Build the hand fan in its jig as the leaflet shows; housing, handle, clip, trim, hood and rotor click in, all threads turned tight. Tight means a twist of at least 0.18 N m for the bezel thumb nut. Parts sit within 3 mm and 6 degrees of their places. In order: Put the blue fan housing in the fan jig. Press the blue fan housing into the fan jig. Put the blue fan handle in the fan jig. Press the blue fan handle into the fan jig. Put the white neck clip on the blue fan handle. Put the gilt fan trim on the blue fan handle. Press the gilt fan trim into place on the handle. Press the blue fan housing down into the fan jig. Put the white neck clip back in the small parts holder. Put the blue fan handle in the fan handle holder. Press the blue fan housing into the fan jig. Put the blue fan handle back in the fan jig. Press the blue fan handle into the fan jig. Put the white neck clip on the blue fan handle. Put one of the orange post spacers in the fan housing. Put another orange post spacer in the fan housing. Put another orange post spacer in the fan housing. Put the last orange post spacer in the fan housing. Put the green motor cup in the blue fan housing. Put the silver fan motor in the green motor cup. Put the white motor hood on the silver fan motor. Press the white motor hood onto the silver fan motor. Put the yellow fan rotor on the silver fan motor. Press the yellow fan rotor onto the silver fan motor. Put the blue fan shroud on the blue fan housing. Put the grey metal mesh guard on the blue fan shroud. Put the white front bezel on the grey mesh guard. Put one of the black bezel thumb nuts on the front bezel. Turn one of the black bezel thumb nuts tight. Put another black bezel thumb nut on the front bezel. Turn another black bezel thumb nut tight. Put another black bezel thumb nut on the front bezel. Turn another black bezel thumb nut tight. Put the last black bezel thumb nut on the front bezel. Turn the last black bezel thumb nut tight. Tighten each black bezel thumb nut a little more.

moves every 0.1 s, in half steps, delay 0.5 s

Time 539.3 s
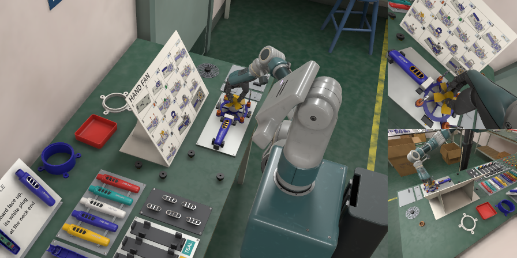C546 R555785568500600497402500520012t516532624i525560626m505558625r490544555l478542550e597731488

Rt500506499i499496499m500497499
Rt500502500i500499500m500499500r500501500l499500500
Rt500500499i500501500m500501500
Rt500499500i500501500m500502500
Ri500502500m500502500
Rt500498500i500503500m500503500
Rt500495500i500507500m500507500r500499501l501500501
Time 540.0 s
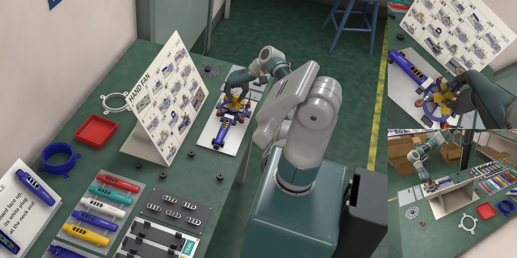C546 R555785568499600498402500520014t516531625i524560626m506559625r490543555l478542551e597731488

Rr500497505l501499502
Ri499504500m500505500r500498504l501498505
Rt499500500r500498506l501498506
Rl501499504
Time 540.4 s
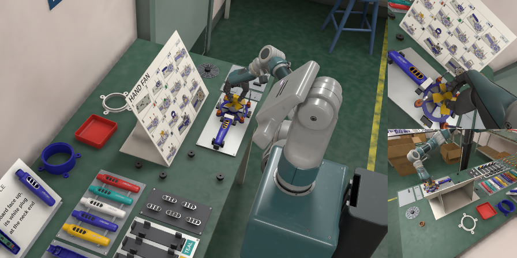C546 R555784569499600498402500520017t516529625i525562626m506561625r490544555l477542551e597730488

Rr500499505
Rr500500502l500500502
Rr500500502
Rr500500502
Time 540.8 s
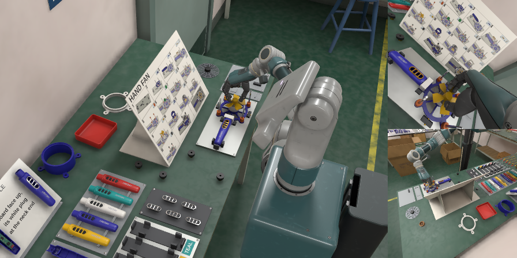C546 R555784569499600498402500520029t516525625i525568626m506568625r490541559l478541553e597730488

Rl501500501
hold
Rl501499501
hold
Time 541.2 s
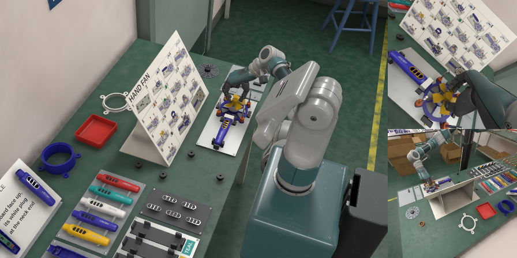C546 R555785569499600498402500520029t515525625i524569626m506568625r490540565l478540558e597730488

R502496494
hold
R500498496
hold
R500494496
R502484496
R502480496
R502482496
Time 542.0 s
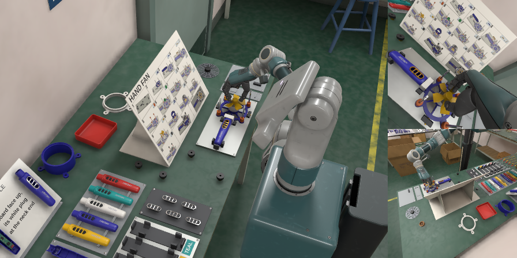C546 R555784568499600498402500520029t515525625i524569626m506568625r490540566l479539560e597730488

R500488496
hold
hold
hold
